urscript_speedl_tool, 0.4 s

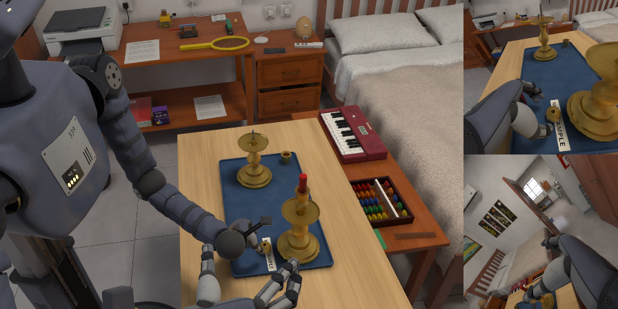R -5 449 313, 26 19 95, 96 2 -27, 96, tips 15 -12 123, 21 106 124, 4 106 125, -13 107 122, -28 104 102. L 13 939 719, 45 88 16, 32 1 -95, 54, tips 15 -12 124, 24 -81 125, 6 -81 125, -10 -40 66, -21 -39 60. Camera 1005, -4 64 76, 100 6 0

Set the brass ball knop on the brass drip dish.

speedl(in_tool([0.000, 0.000, 0.000, 0.00, 0.00, 0.00]), a=5) # right
rq_move(0) # right
set_thumb([0.000, 0.000, 0.000]) # right
set_index([0.000, 0.000, 0.000]) # right
set_middle([0.000, 0.000, 0.000]) # right
set_ring([0.000, 0.000, 0.000]) # right
set_little([0.000, 0.000, 0.000]) # right
speedl(in_tool([0.002, -0.001, 0.019, 0.00, 0.00, 0.00]), a=5) # left
rq_move(111) # left
set_thumb([0.000, 0.000, 0.000]) # left
set_index([0.000, 0.000, 0.000]) # left
set_middle([0.000, 0.000, 0.000]) # left
set_ring([0.000, 0.000, 0.000]) # left
set_little([0.000, 0.000, 0.000]) # left
